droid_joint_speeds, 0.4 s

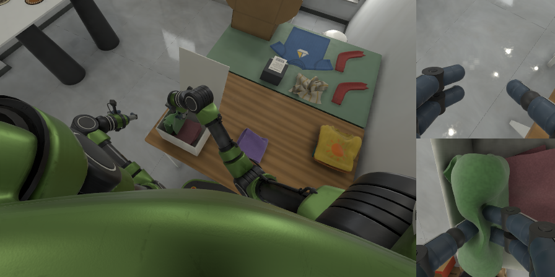R joints -45 13 107 22 -70 156, 433 205 169, 9 24 -97, -32 -91 -26, 3, tips 0 -14 144, 12 5 147, -12 6 146. L joints 55 -10 124 50 -104 46, 409 458 135, 63 27 -73, 22 -96 -17, 40, tips 0 29 146, 12 -28 146, -12 -28 147. Torso joints 621. Base. Camera 87 10 821, 35 5 -93, 15 -99 0

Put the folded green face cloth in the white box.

[0.03, -0.10, 0.02, -0.03, -0.06, -0.04, 1.00, 0.000, 0.000, 0.000, 0.000, 0.000, 0.000, 0.000, 0.000, 0.000, 0.00, 0.00, 0.00, 0.00, 0.00, 0.00, 0.68, 0.000, 0.000, 0.000, 0.000, 0.000, 0.000, 0.000, 0.000, 0.000, 0.000, 0.000, 0.000, 0.000]
